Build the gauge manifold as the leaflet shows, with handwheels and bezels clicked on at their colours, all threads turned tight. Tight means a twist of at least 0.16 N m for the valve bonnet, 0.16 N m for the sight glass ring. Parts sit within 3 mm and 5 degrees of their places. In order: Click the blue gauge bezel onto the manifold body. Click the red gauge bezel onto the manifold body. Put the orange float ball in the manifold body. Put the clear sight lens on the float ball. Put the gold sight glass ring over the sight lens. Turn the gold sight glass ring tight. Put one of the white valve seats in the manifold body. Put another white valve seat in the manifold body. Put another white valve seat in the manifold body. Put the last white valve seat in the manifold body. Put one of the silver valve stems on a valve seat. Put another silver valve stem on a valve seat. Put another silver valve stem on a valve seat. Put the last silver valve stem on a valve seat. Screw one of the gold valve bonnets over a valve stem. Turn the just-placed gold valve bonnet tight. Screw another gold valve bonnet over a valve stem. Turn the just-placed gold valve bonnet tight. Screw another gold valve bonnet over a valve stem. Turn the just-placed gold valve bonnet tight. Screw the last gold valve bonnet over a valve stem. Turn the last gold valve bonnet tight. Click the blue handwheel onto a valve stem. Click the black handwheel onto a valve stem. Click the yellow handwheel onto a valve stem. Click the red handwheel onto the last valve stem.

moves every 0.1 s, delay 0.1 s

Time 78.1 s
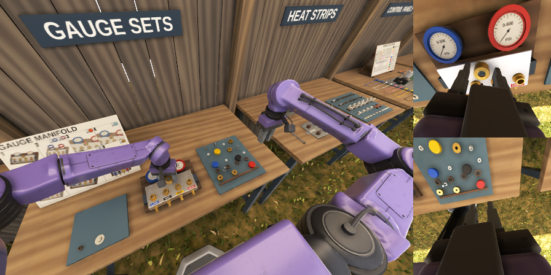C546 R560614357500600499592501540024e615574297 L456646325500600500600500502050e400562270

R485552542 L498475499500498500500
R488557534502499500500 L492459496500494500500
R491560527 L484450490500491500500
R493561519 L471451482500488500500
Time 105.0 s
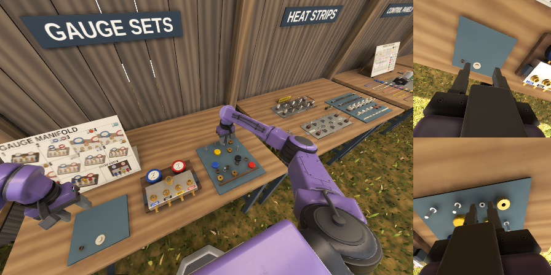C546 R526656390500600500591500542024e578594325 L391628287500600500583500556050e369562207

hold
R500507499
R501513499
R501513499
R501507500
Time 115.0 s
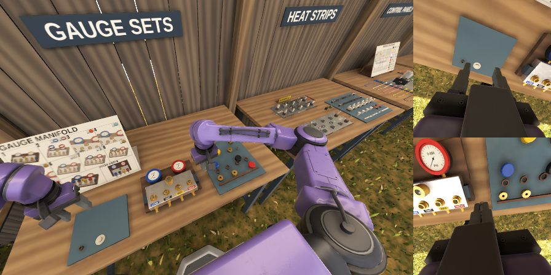C546 R492632329501600500590499544007e573583328 L391628287500600500583501556050e369562207

R439500471e438499510
R439500470e437499505
R439501470e436499500
R439502470e435501494
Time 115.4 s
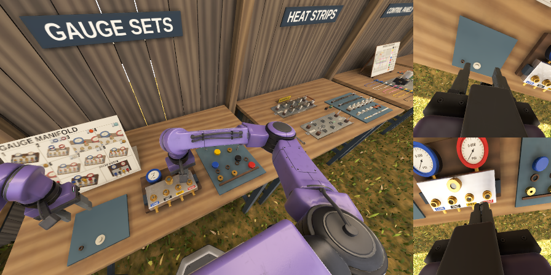C546 R471631319501600500590499544007e550583331 L391627287500600500583501556050e369561207

R441505472e439501490
R445508474e443504486
R454512479e456507486
R467516484e468512487
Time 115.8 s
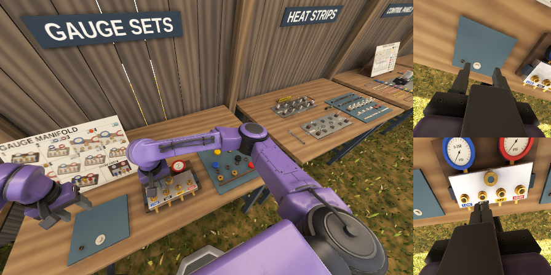C546 R450633310501600500590499544007e530584327 L392628287500600500583500556050e369562207

R480516491
R491513496
R497509500
R500505500
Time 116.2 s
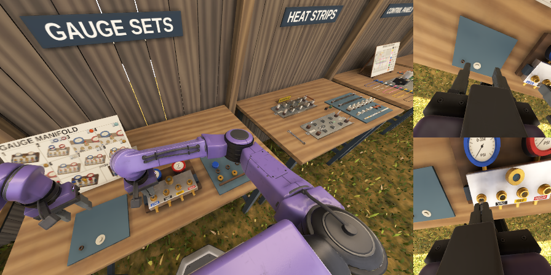C546 R443638306500600500590500544007e525587325 L392628287500600500583500556050e369562207

R500503501
hold
hold
hold
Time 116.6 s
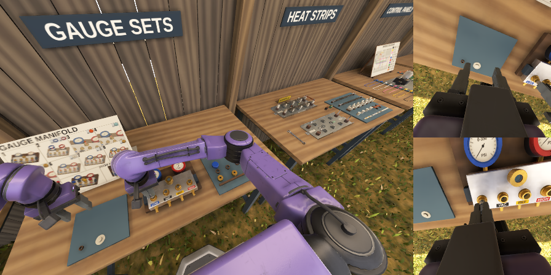C546 R443640306500600500590500544007e525587325 L392628287500600500583500556050e369562207

R501502499
R500504499
R500506499
R500506500
hold
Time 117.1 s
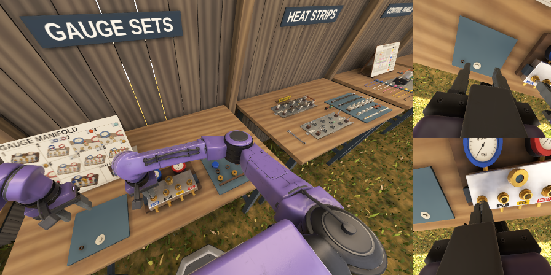C546 R443641306500600500590500544007e525588325 L391628287500600500583500556050e369562207

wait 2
R500500500
hold
R500501500
R500503500
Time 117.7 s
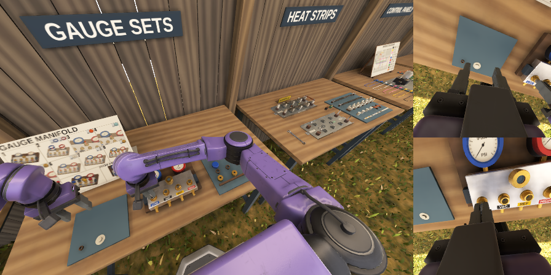C546 R443642306500600500590500544007e525588325 L391628287500600500583500556050e369562207

R500505500
R500505500
R500504500
hold
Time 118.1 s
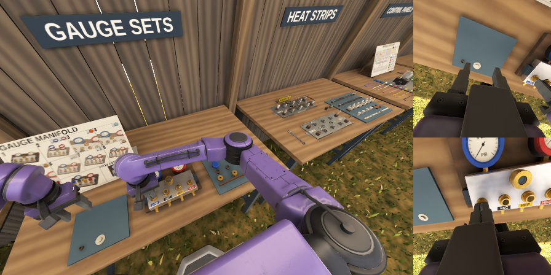C546 R443644306500600500590500544007e525589324 L392628287500600500583500556050e369562207

R501501500
hold
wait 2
R500500500500500500516
hold
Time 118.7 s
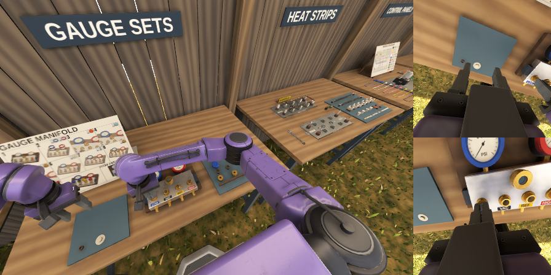C546 R443644306500600500590500544009e525589324 L392628287500600500583500556050e369562207

hold
hold
R501494500e499499500
R501483501e501492502
R508476511e508487506
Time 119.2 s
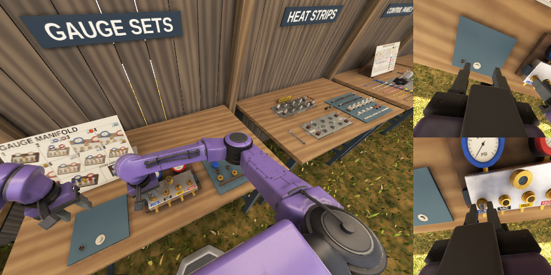C546 R443643306500600500590500544023e525589325 L392628287500600500583500556050e369562207

R520478527500501500500e523488511
R533485543e537494514
R539492551e543499513
R541496554e542502510
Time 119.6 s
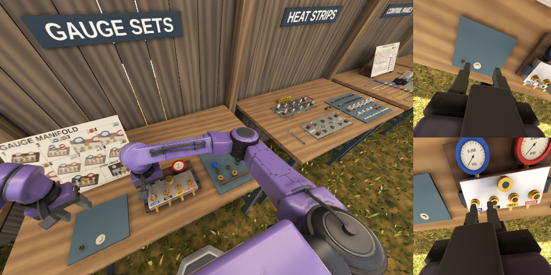C546 R450636316499600500590500544023e536585329 L392628287500600500583500556050e369562207

R540498554e541503507
R540499554e539502505
R540500554500501499500e537501503
R541500554e534502501
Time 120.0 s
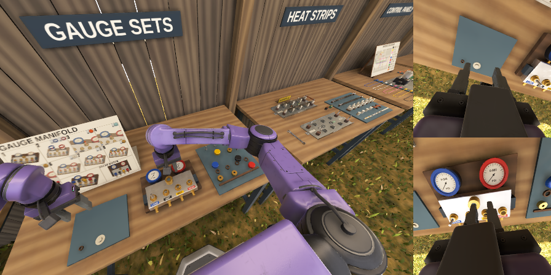C546 R465635335499600500590501544023e550586331 L392628287500600500583500556050e369562207

R541500554e530501500
R540500554e527501499
R540501554501501500500e524503498
R540503554e520502498
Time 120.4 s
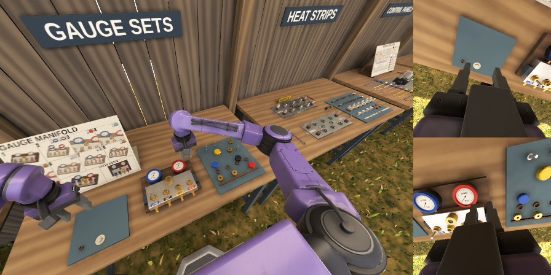C546 R479635354500600499590500543023e560587330 L391627287500600500583500556050e368562207

R540507553e517505497
R538512550e512507497
R533518545
R526523535
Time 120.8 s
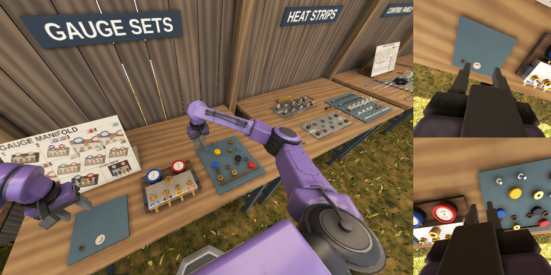C546 R493638372500600500591500542023e565589329 L391628287500600500583500556050e369562207

R517526523
R508523511
R503517504
R500509501
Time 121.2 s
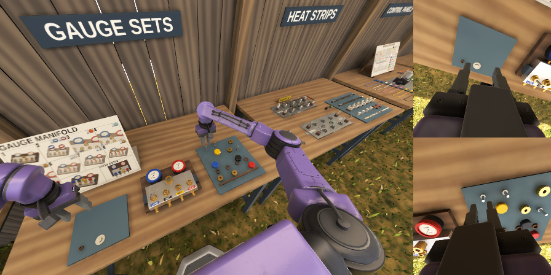C546 R499646380500600500591500542023e565592329 L391628287500600500583500556050e369562207

R500505500500501500500
hold
R500501500
hold
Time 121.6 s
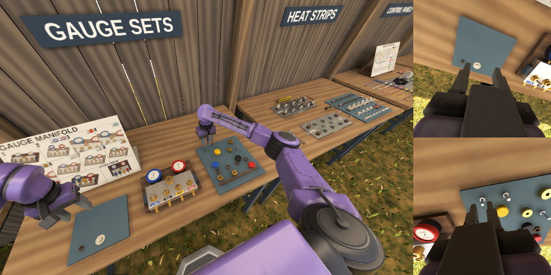C546 R499648380500600500591500542023e565592329 L391628287500600500583500556050e369562207

hold
R500508500
R501515500e499509498
R501519500e499511497
R501517500
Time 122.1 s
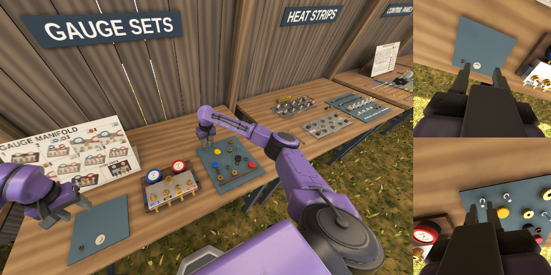C546 R499651380500600500591500541023e565594328 L391628287500600500583500556050e369562207

R500512500
hold
hold
hold
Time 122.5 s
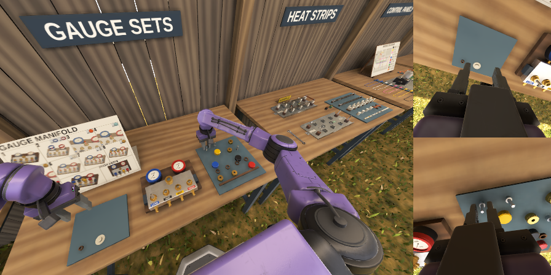C546 R499655380500600500591500542023e564596328 L391627287500600500583500556050e369562207

hold
R500501500500500500478
hold
hold
hold
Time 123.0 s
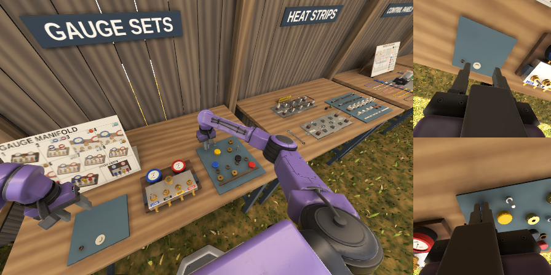C546 R499655380500600500591500542007e564596328 L391627287500600500583500556050e369562207

R500494499
R500484499
R497470495
R492457488e504484503
R486453477e503484503
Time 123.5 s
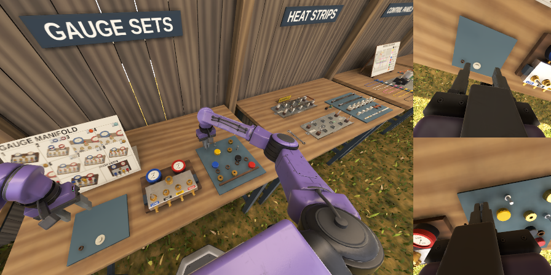C546 R498649379500600500591500542007e565592328 L391628287500600500583500556050e369561207

R479457466
R473467457
R470477451e494489503
R468485448e489493503
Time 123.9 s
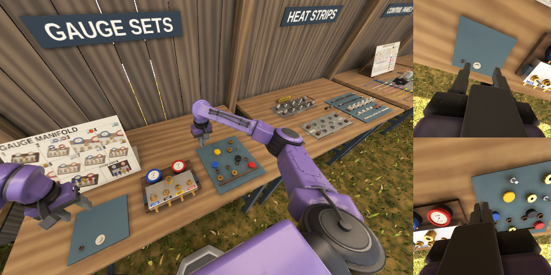C546 R491635368500600501591500541007e565587330 L391628287500600500583500556050e369562207

R466492447e485495503
R466497446e481495503
R466499446e480498502
R467500446e475497502
